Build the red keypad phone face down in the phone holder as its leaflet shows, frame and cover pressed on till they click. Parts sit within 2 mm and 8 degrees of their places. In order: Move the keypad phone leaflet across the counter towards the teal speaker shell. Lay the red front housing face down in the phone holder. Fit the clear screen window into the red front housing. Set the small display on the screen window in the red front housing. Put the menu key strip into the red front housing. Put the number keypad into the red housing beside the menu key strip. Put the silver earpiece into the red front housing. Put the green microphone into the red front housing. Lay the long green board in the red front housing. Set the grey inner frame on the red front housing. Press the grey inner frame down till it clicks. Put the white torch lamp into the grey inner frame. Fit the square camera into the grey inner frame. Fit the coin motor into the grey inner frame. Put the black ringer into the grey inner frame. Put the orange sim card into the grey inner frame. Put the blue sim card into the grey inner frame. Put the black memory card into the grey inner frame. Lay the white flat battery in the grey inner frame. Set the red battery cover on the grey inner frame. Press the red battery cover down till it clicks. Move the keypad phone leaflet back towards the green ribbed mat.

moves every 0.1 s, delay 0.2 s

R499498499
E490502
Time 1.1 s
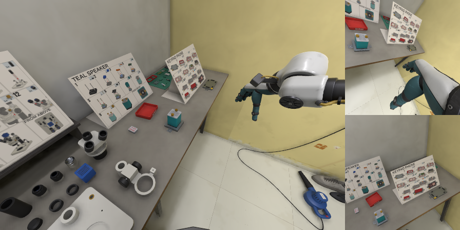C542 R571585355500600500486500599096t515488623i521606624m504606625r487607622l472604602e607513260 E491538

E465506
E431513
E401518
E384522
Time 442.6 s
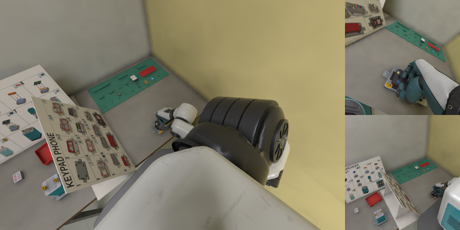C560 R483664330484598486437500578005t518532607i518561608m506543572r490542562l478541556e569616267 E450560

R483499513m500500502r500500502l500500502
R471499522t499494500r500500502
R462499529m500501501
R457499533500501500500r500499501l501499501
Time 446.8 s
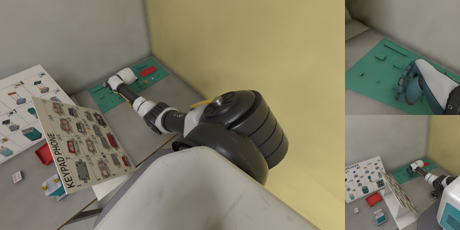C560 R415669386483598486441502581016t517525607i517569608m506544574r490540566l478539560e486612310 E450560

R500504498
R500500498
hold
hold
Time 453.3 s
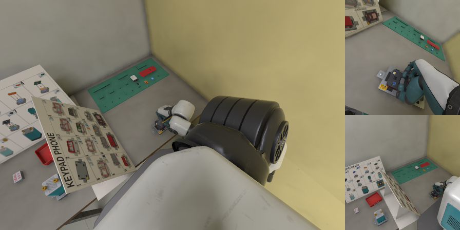C560 R484666334488598486440504580010t517529607i518563608m506544566r490542559l478541554e567618271 E450560

hold
hold
hold
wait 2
Ri500498499
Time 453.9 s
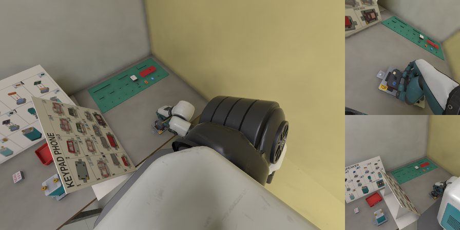C560 R484666334488598486441504580010t517529607i518563608m506544566r490542559l478541554e567618270 E450560

Rt499500500i500499500
Rt500498500i500502500
Rt500496501i500503500
Rt500498500
R498499500t500499500
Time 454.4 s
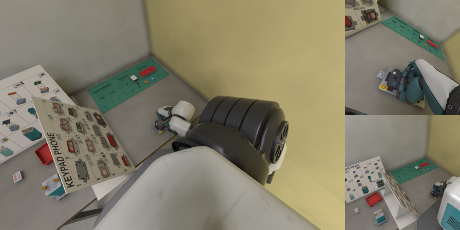C560 R484666334488598486441504580013t517527607i518565608m506544566r490542559l478541554e567618270 E450560

R500497502
R502493504
R503491503i500501500m500500502r500500502l500500501
Ri499501500m500500505l500500502
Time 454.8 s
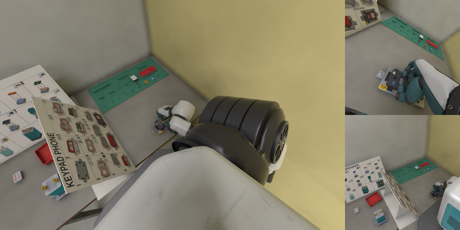C560 R485665335488598486441504580015t517526607i518567608m506544566r490542559l478541554e569617272 E450560

R499498500m500500506l500500503
Rm500500505r500500502l500500502
Rm500500503l500500502
R495499507t500498500i500502500r500500502
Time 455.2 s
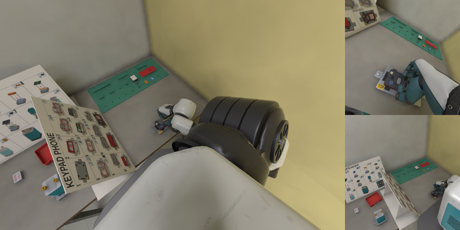C560 R485664335488598486441504580015t517526607i517567608m506544572r490542561l478541557e570616274 E450560

R490499519m500500501r500500502
R485499533500500501500r500500502l500499501
R480499545
R477499551501500501500r500499501l501499501
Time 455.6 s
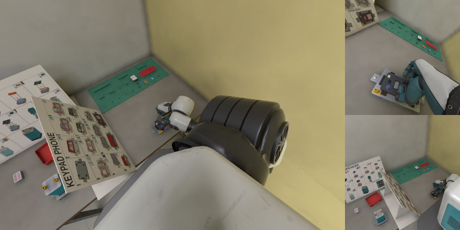C560 R482664342487598486440504580018t517524607i517569608m506543574r490542564l478540558e567617281 E450560

R476498552r500499501
R477498552r500499501
R477498551501500501500r500499501
R477499551502500501500
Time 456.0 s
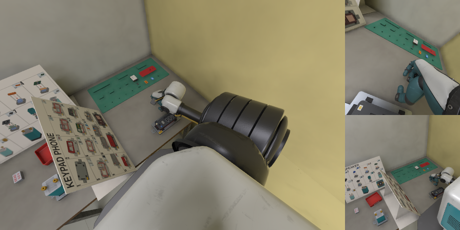C560 R474664363487598487440503580018t517524607i517569608m506543574r490541565l479539559e554620296 E450560

R477498551
R477498551
R477498551501500501500
R477499551
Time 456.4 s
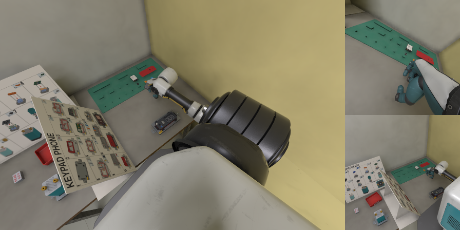C560 R465664385486598488440501580018t517524607i517569608m506543574r490540566l479539559e537620309 E450560

R478499551502500501500
R482502542
R488508526
R494510512
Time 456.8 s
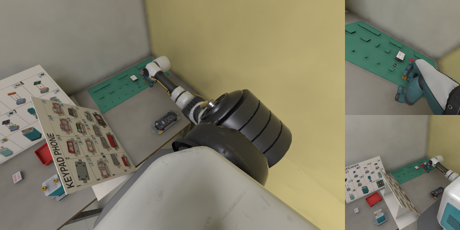C560 R456665406484598488440500580018t517524607i517569608m506543574r490540566l479539559e517613322 E450560

R498506503
R500502499
hold
hold
